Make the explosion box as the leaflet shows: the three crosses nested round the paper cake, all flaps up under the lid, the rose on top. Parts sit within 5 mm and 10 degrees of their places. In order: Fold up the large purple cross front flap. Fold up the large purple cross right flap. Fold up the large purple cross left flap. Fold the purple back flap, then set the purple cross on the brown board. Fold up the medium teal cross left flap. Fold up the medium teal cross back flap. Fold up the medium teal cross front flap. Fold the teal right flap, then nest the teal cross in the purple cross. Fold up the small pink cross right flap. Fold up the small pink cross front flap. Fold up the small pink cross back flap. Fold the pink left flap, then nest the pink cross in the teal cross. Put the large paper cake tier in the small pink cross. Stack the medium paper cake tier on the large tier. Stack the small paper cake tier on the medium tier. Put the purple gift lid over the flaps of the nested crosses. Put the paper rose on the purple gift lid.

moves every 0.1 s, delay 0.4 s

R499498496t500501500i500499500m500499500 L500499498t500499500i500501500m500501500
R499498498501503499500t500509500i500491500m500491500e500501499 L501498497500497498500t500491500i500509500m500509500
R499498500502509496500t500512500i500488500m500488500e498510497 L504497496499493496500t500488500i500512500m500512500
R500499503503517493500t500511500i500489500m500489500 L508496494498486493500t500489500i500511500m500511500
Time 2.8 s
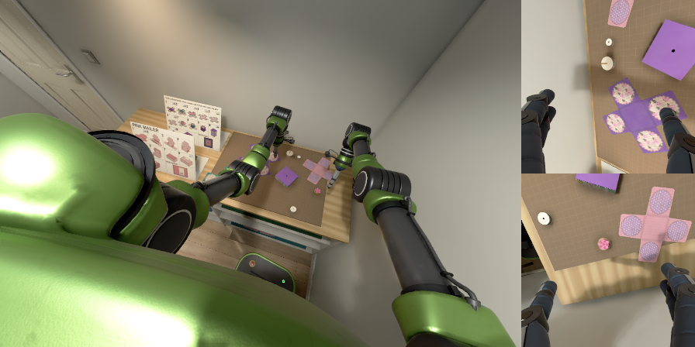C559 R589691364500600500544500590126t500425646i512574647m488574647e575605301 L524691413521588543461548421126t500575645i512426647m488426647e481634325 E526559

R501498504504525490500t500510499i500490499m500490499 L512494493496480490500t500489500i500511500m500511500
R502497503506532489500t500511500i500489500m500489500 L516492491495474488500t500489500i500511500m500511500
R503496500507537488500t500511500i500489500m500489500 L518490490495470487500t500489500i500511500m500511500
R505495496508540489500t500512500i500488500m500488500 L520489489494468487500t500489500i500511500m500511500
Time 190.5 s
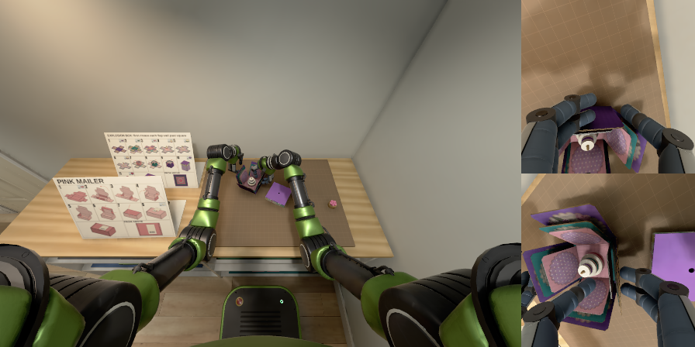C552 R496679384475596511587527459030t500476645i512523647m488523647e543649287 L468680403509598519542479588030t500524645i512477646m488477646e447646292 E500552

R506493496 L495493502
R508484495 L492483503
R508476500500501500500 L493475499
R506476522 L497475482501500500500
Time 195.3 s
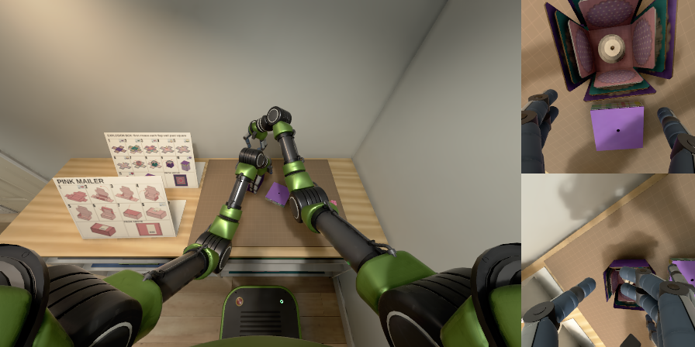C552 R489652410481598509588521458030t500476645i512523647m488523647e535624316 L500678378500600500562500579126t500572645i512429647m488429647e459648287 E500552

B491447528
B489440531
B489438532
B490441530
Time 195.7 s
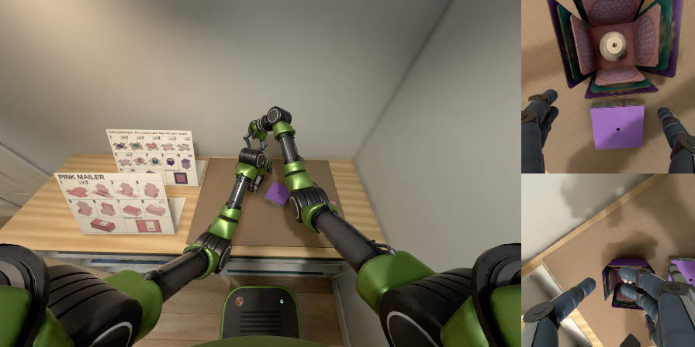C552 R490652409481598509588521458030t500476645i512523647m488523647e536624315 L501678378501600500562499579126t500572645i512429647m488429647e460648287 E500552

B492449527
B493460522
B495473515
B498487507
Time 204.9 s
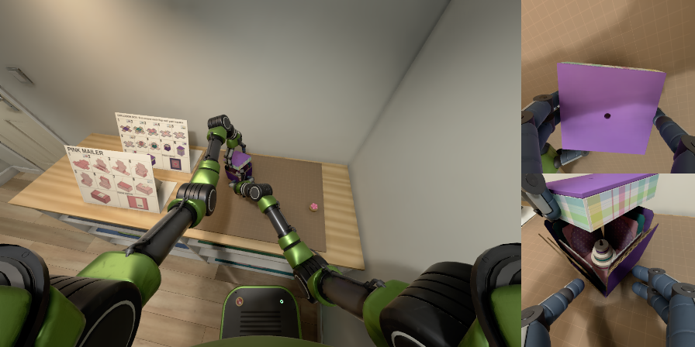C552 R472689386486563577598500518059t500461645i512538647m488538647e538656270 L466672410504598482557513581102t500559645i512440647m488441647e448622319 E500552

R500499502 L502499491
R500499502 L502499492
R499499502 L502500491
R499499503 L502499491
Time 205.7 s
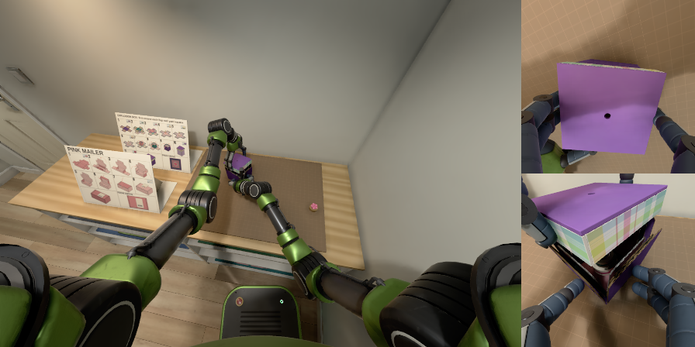C552 R472689388486563577598500518059t500461645i512538647m488538647e537655272 L467673405504598482557513581102t500559645i512440647m488441647e448627315 E500552

R500499502 L501499493
L501500495501500500500
R500499500 L501502496505500501500
L501503496510500502500
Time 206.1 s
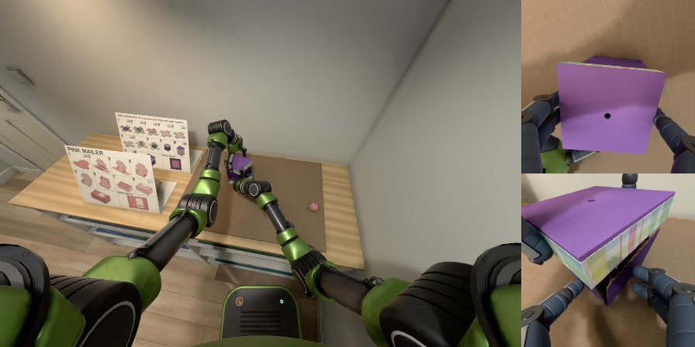C552 R471689390486563577598500518059t500461645i512538647m488538647e537654273 L467673403504598482557513581102t500559645i512441647m488441647e448629313 E500552

L501504496513500502500
L501505496514500503500
L500505497511500502500
L500506499
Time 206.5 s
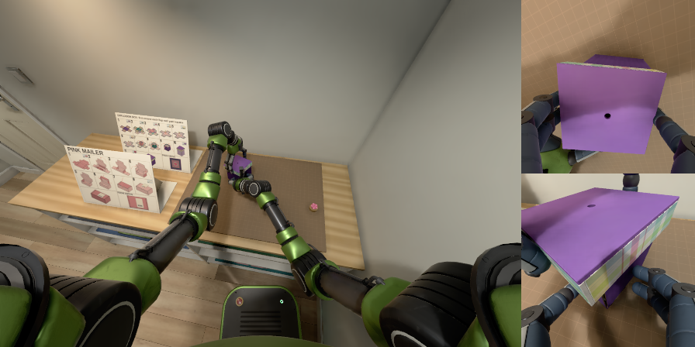C552 R471689390486563577598500518060t500461645i512538647m488538647e537654274 L467673401503599485557511581102t500559645i512441647m488441647e448631311 E500552

L500506501
L500506503501500500500
L500506504
R501499498 L499505503
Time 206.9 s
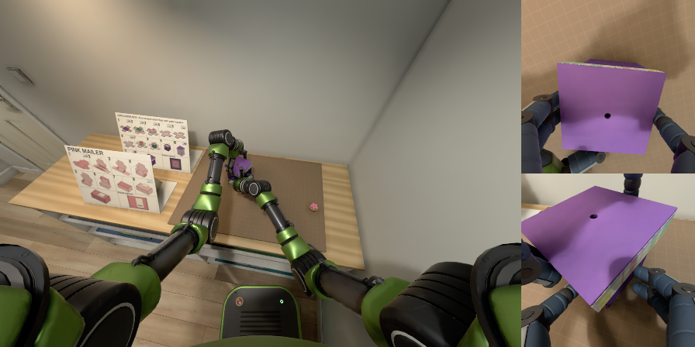C552 R471689390486563577598500518060t500461645i512538647m488538647e537654274 L467675401501600499557500582102t500559645i512441647m488441647e448639304 E500552

R501499497 L499504502
R501499495 L500504500
R502499493 L500503500
R502499492 L501503499
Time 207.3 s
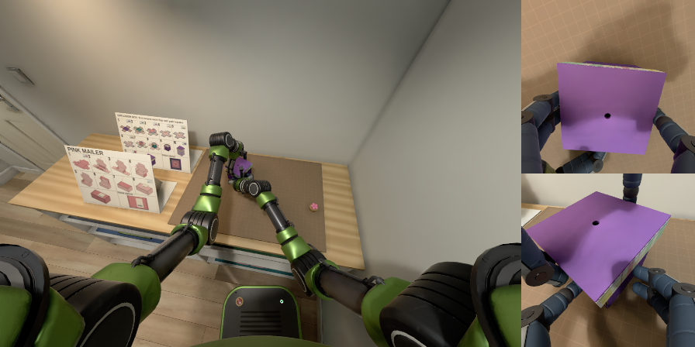C552 R471689390486563577598500518060t500461645i512538647m488538647e537654274 L467678402501600500557499582102t500559645i512441647m488441647e448639303 E500552

R502500493
hold
hold
L500500499
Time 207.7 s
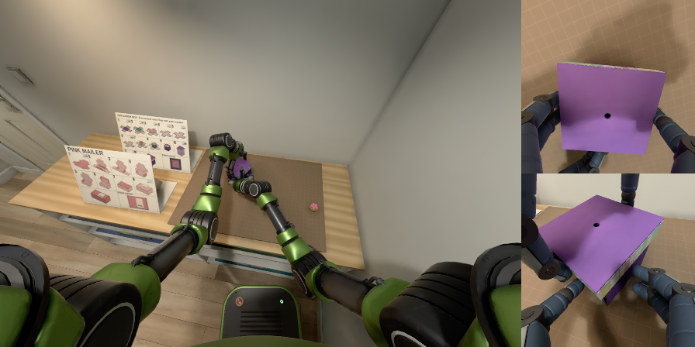C552 R471689389486563577598500518060t500461645i512538647m488538647e537654273 L467679403501600500557499582102t500559645i512441647m488441646e448639303 E500552

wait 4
R501498498
hold
L500500499501500500500
hold
hold
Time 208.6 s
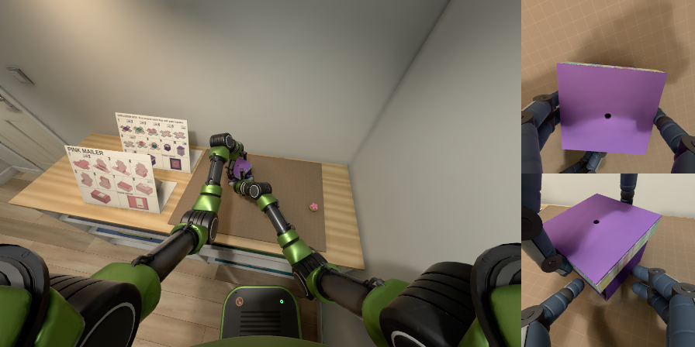C552 R472689388486563577598500518060t500461645i512538647m488538647e538655272 L467680403500600500557500582102t500560645i512440647m488441646e448639303 E500552

R500500498 Li500507501m500508501
R501500495 Lt500496501i500503501m500504501
R502499491 Lt500501500i500500501m500499500
R503499488 Lt500502500i500499500m500499500
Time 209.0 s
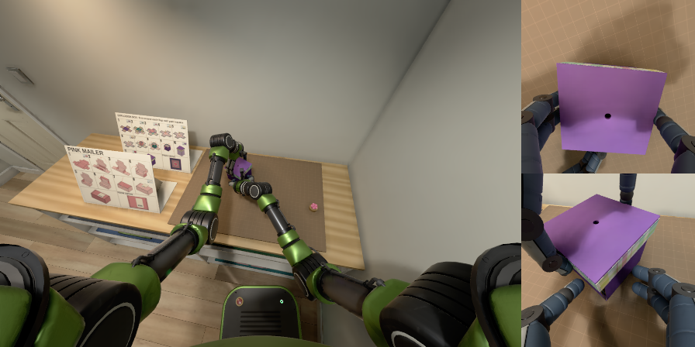C552 R472689388486563577598500518060t500461645i512538647m488538647e538655271 L467680403500600501557499582102t500560645i512440647m488441646e448639303 E500552

R503499488 Lt500503500i500498500m500497500
Lt500503500i500496500m500496500
R501499495 L501498499t500507500i500493500m500494500
Lt500505500i500495500
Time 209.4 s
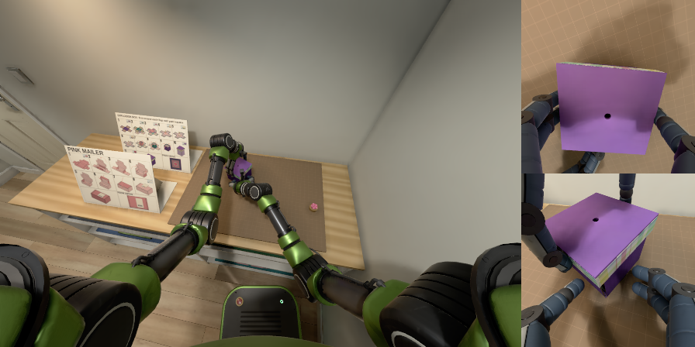C552 R472689386486563577598500518060t500461645i512538647m488538647e538655270 L467680403500600501557499582105t500561645i512439647m488439646e448639303 E500552

hold
hold
hold
hold
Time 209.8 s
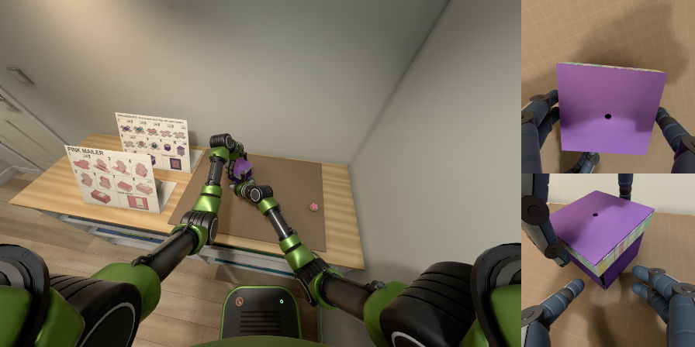C552 R473689384486563577598500518060t500461645i512538647m488538647e539656268 L467680403500600501557499582116t500567645i512433647m488434646e448639303 E500552

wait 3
R501497498 L501495498
R501495495 L501490498
R502492492 L501483499
R504490489499501500500t500504500i500496500m500496500 L499478498
R514487488496503502500t500507500i500493500m500494500 L495477494500499500500
R526487488492506505500t500504500i500497500m500497500 L490479487500498500500
R542488485487510509500t500502500i500497500m500497500 L485482481500496500500
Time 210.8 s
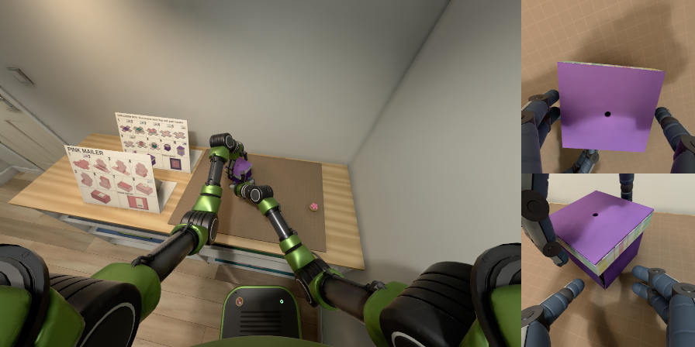C552 R473688383486563577598500518060t500461645i512538647m488538647e540656267 L467679403500600501557499582119t500569645i512432647m488432646e448639303 E500552

R556489482483514512500t500505500i500495500m500495500 L481483476500495500500
R568489478479519514500 L478486473499495500500
R577490476477523514500t500501500i500499500m500499500 L476488471499494500500
R585491474474527514500t500504499i500496499m500496499 L475492470499493500500
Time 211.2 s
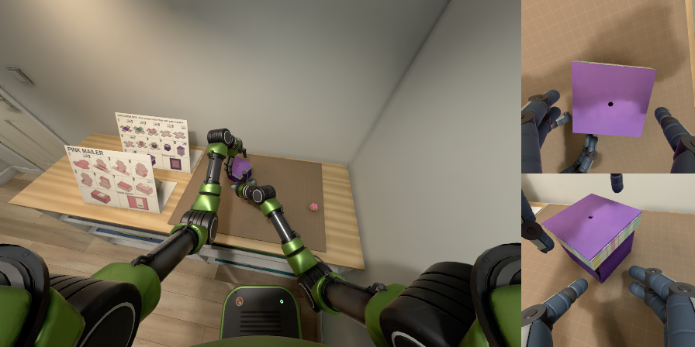C552 R477685379487565575599503515050t500466645i512534647m488534647e542657264 L466672401500600501556499583119t500569645i512432647m488432646e448639303 E500552

R589493473473530513500t500501500i500499500m500499500 L475495470499493500500
R591494472472532511500t500504499i500496499m500496499 L474498470499493500500
R591496472472533509500t500507499i500494499m500494499 L474500469499493501500
R588498473473533507500t500500501i500499500m500499500 L474501469500493501500
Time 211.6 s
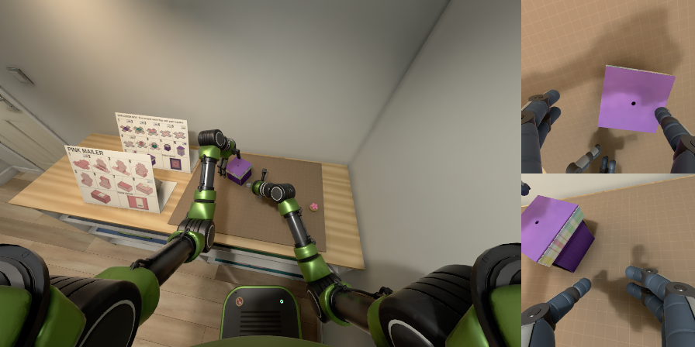C552 R497682373489579561598519494043t500470645i512530647m488530647e548659258 L459667393501600501551499586119t500569645i512432647m488432646e445644297 E500552

R583501475475532504500 L473501468500493500500
R574503478477530502500t500496501 L474500469500494500500
R565504480480527500500 L475499471499494500500
R551506485483523499500m500501500 L479498475499495500500
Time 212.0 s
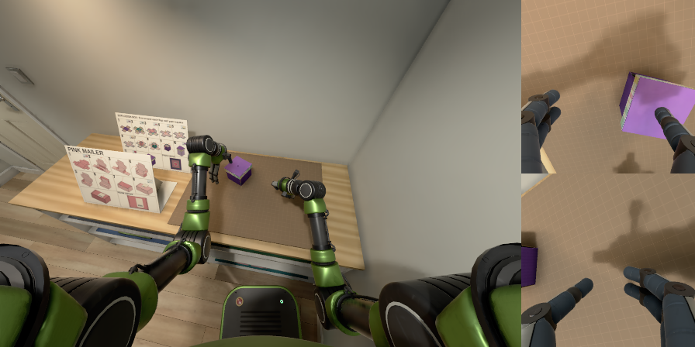C552 R527680364493593537586524454035t500474644i512526646m488526646e552660253 L450666383501600501544499590119t500569645i512432647m488432646e442648290 E500552

R538508489487518498500 L482497479
R522507493492511498500 L489498486
hold
hold
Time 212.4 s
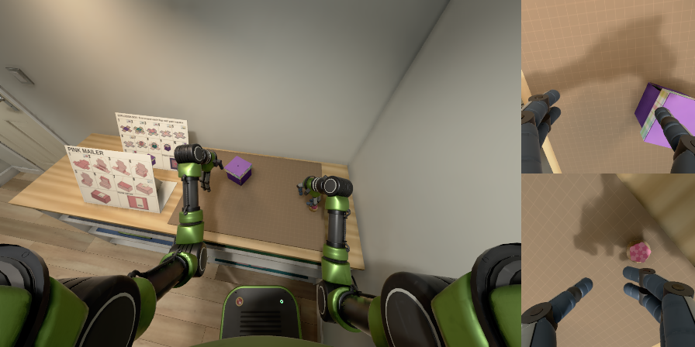C552 R553681355497599512563511423038t500472646i512527646m488527646e554660256 L441666373501600501537499593119t500569645i512432647m488432646e439653281 E500552

hold
hold
R500507500
R500515501
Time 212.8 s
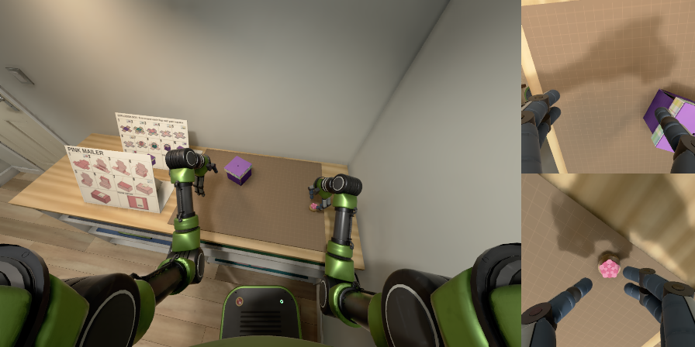C552 R563683352499600500550501413039t500471646i512527646m488527646e555659258 L437666368501600500534500594119t500569645i512432647m488432646e438654277 E500552

R500521500
R500521500 L500499499500499500500
R500518499500500499500
R500515499
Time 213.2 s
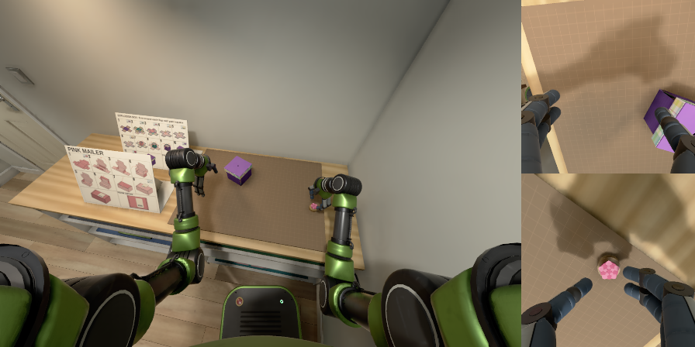C552 R563684352500600500550500413039t500471646i512527646m488527646e555659258 L437666368501600500534500594119t500569645i512432647m488432646e438654277 E500552

R500510498
R500506499
hold
hold
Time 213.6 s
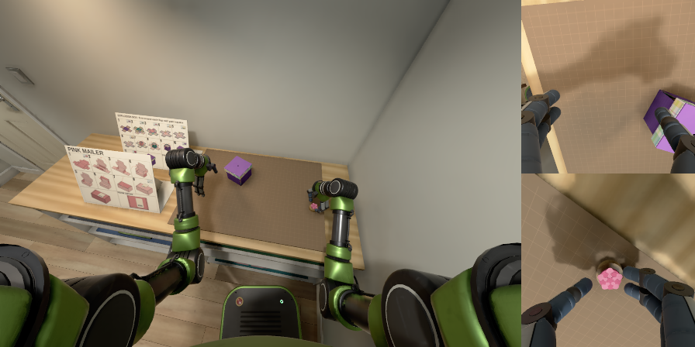C552 R563691353500600500550500413039t500471646i512527646m488527646e555660256 L437666368501600500534500594119t500569645i512432647m488432646e438654278 E500552

hold
Rt500505500i500495500m500495500
hold
Rt500505500
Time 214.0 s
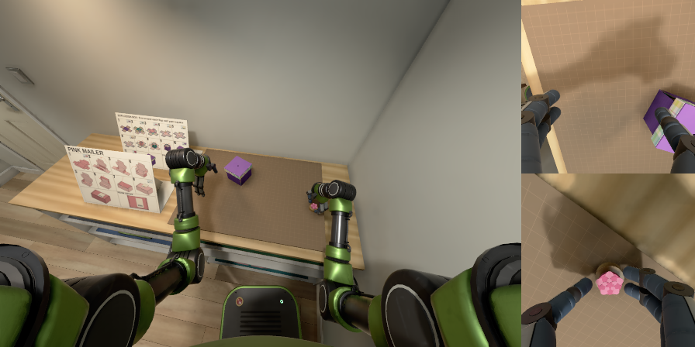C552 R563694353501600500550500413039t500471646i512527646m488527646e555660255 L437666368501600500534500594119t500569645i512432647m488432646e438654278 E500552

Rt500505500i500495500m500495500
Rt500505500i500495500m500495500
Rt500505500m500495500
Rt500501500i500499500m500501500
Rt500504498i500498499m500498499
Rt500508497i500495498m500494498
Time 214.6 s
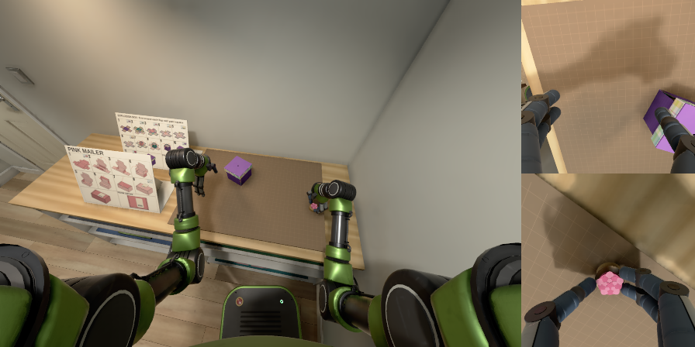C552 R563693353501600500550500413028t500477646i512522646m488522646e555660255 L437666368501600500534500594119t500569645i512432647m488432646e438654278 E500552

Rt500510496i500492497m500492497
hold
Rm500492498
hold
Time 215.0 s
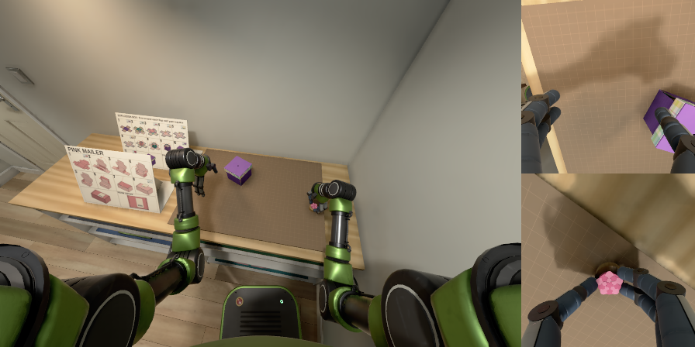C552 R563693353501600500550500413024t500479646i512520647m488521647e555660255 L437666368501600500534500594119t500569645i512432647m488432646e438654278 E500552

hold
R500496499
R500493499
R500487499
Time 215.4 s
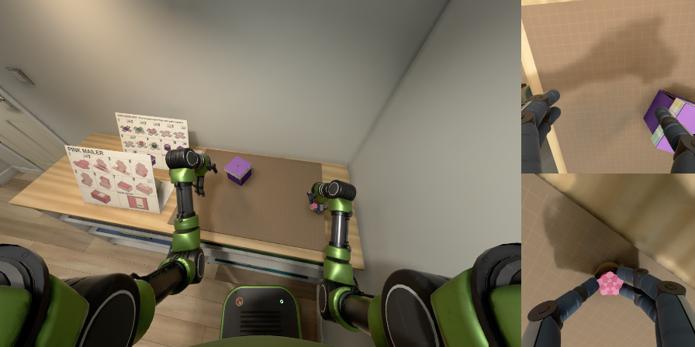C552 R563693353501600500550500413021t500481645i512519646m488520646e555660255 L437666368501600500534500594119t500569645i512432647m488432646e438654278 E500552

R498483500
R489477505500499500500
R477474511500497500500
R462472519500495500500
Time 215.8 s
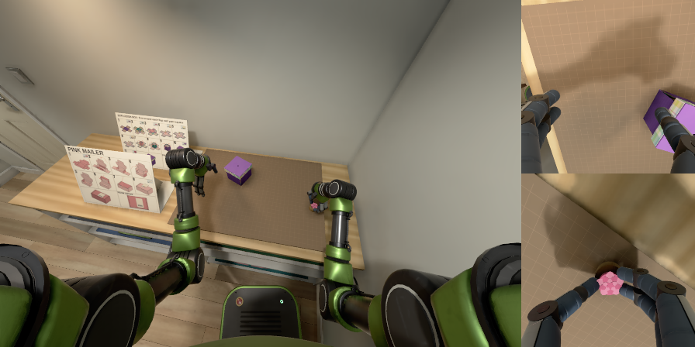C552 R563692353501600500550500413021t500481645i512519646m488520646e555660255 L437666368501600500534500594119t500569645i512432647m488432646e438654278 E500552

R450472525500494500500
R438472532500493501500
R430473536500491501500
R422474539500490501500
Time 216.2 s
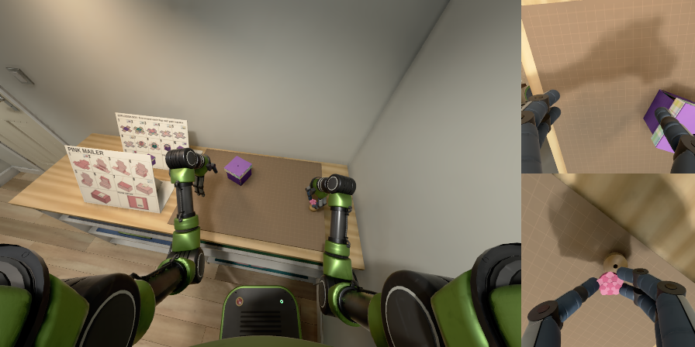C552 R559685355501600500551500414021t500481645i512519646m488520646e555659259 L437666368501600500534500594119t500569645i512432647m488432646e438654278 E500552

R417476541500490500500
R414478543500490500500
R413480544500489501500
R414482544501489501500
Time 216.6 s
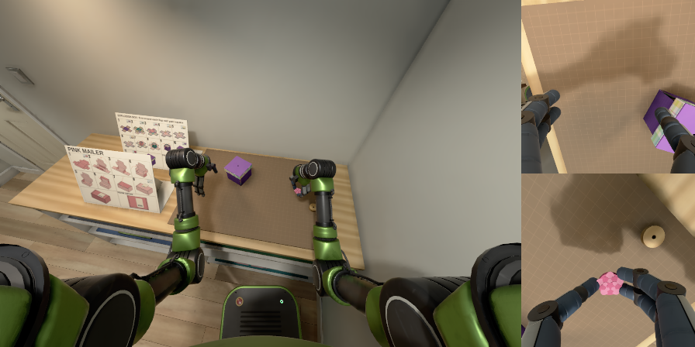C552 R538676366501600500559500419021t500481645i512519646m488520646e552656271 L437666368500600500534500594119t500569645i512432647m488432646e438654277 E500552

R415484543501489501500
R420487540501490501500
R426489537501490501500
R435493533501491501500
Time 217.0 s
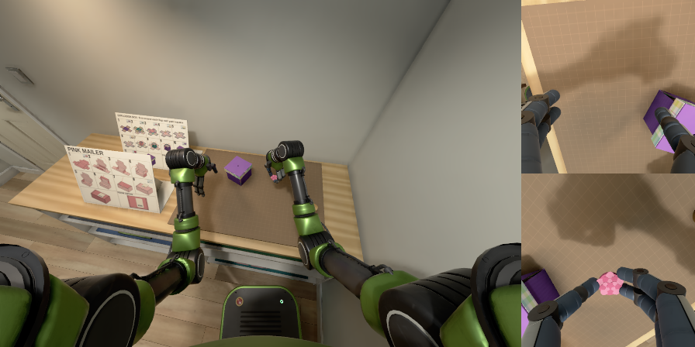C552 R510669380501600499568499427021t500481645i512519646m488520646e542648288 L437666368500600500534500594119t500569645i512432647m488432646e439654277 E500552

R445496529501492501500
R458500522501494501500
R470503516501496501500
R483503509
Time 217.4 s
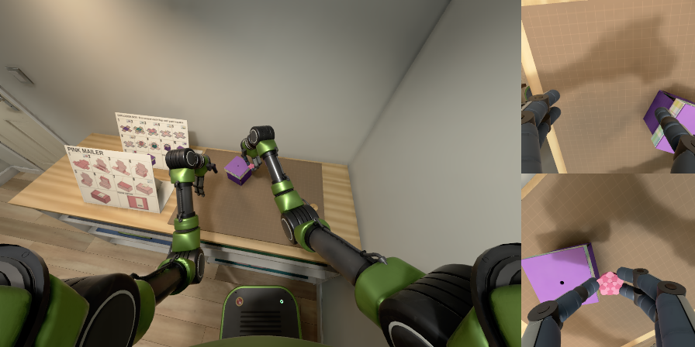C552 R483665394501600499577499436021t500481645i512519646m488520646e529634304 L437666368501600500534500594119t500569645i512432647m488432646e439654277 E500552

hold
R500500501501499500500
R502500499
hold
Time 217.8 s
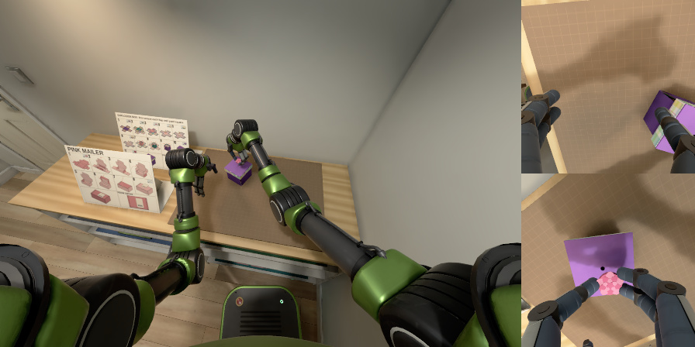C552 R468665402501600499581499441021t500481645i512519646m488520646e520621313 L437666368501600500534500594119t500569645i512432647m488432646e439654277 E500552

hold
Rt500507498m500492497
hold
R502499499
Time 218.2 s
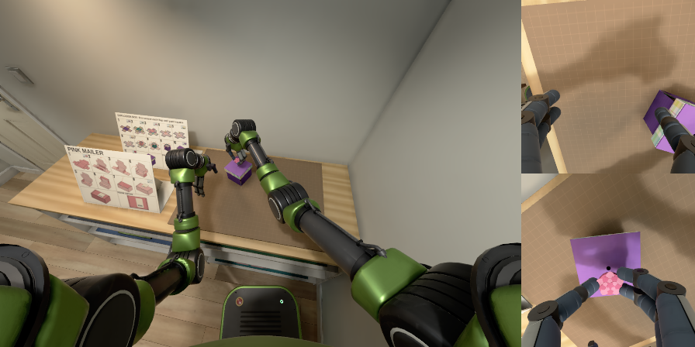C552 R467666402501600500581499442021t500481645i512519646m488520646e518618314 L437666368501600500534500594119t500569645i512432647m488432646e439654277 E500552

hold
hold
R502500499
R502502499
R502505499
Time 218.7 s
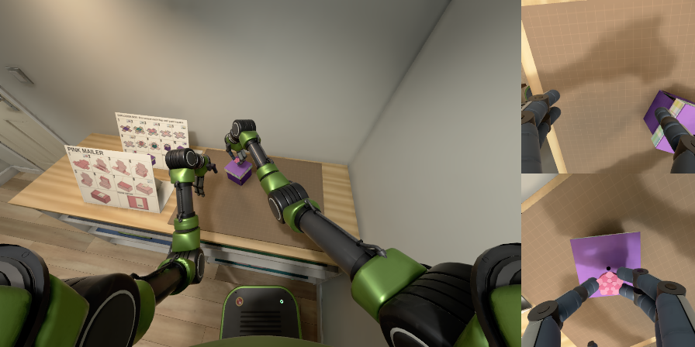C552 R467666402501600500581499442021t500480645i512519646m488519646e519619314 L437666368501600500534500594119t500569645i512432647m488432646e439654277 E500552

R501506499
R501507500501501501500
R501506500
R501506499
R501506499500500500500
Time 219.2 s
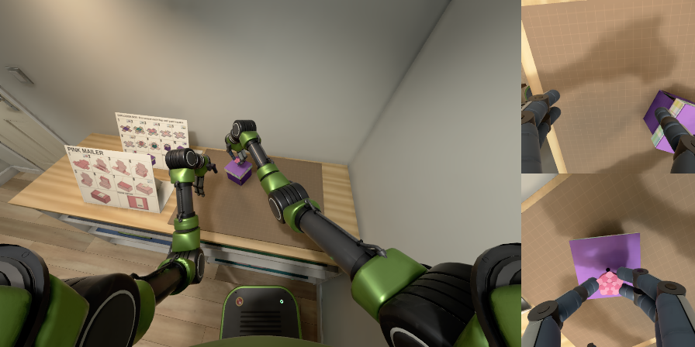C552 R467666403501600500581499442021t500480645i512519646m488519646e519619314 L437666368501600500534500594119t500569645i512432647m488432646e439654277 E500552

R501506499
R501506499
R501506498
R501507498
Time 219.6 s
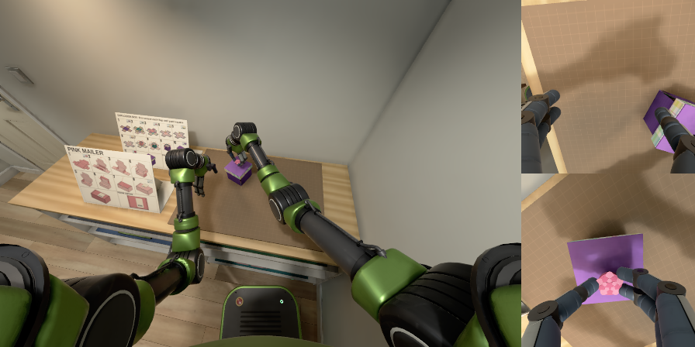C552 R467669403500600501581500441021t500480645i512519646m488519646e519619314 L437666368501600500534500594119t500569645i512432647m488432646e439654277 E500552

R501507498
R501506499
R501505499
hold
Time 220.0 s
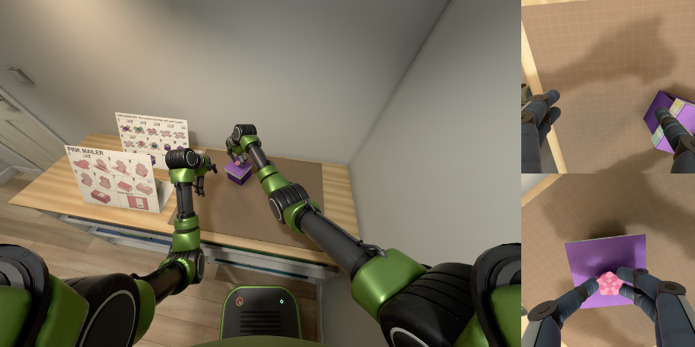C552 R467671403500600501581500441021t500480645i512519646m488519646e519619314 L437666368501600500534500594119t500569645i512432647m488432646e439654277 E500552

hold
hold
Rt500505499i500496499m500495499
Rt500501500i500499500m500499500
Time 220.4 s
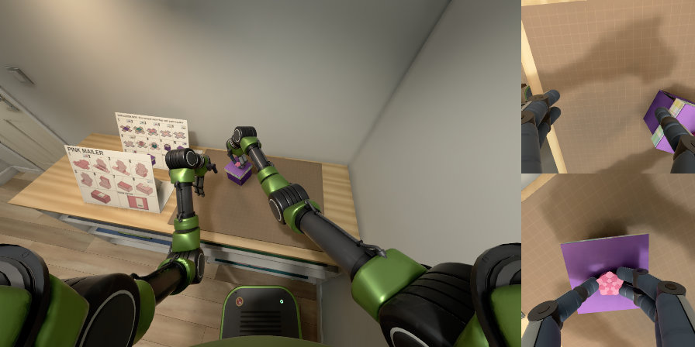C552 R467674403500600501581500441021t500481645i512519646m488519646e519619314 L437666368501600500534500594119t500569645i512432647m488432646e439654277 E500552

Rt500499500i500501500m500501500
Rt500497500i500502500m500503500
Rt500496500i500504500m500504500
Rt500493500i500507500m500507500
Rt500491500i500508500m500508500
Rt500491501i500508501m500508501
Rt500493501i500507501m500507501
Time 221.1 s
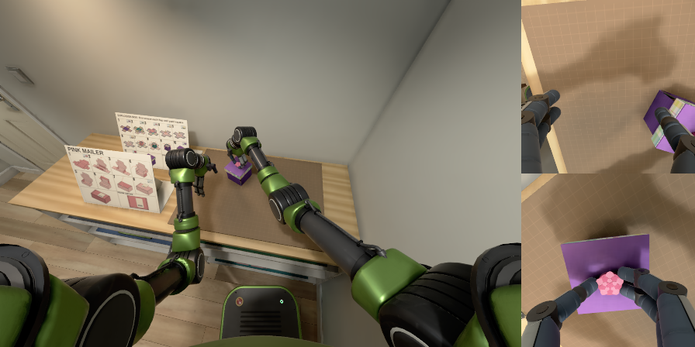C552 R467674403500600501581500441025t500479645i512521646m488521646e519619314 L437666368501600500534500594119t500569645i512432647m488432646e439654277 E500552

hold
Ri500503500m500503500
Rt500503500i500498500m500498500
Rt500508498i500494499m500494499
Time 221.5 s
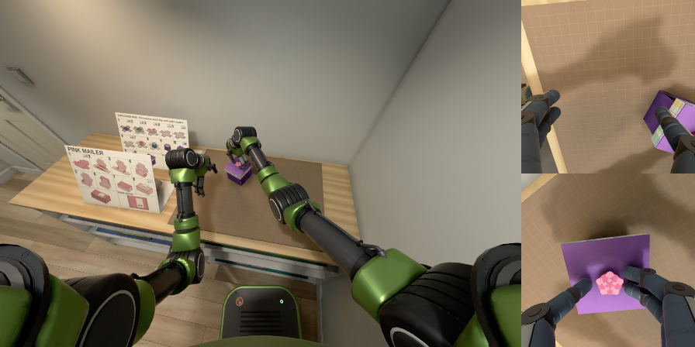C552 R467674403500600501581500441040t500470645i512528646m488528646e519619314 L437666368501600500534500594119t500569645i512432647m488432646e439654277 E500552

Rt500511497i500491498m500491498
R502499498t500509498m500493499
R501495498t500496501i500503501m500503501
R501488499t500493502m500506502
R501479499m500505502
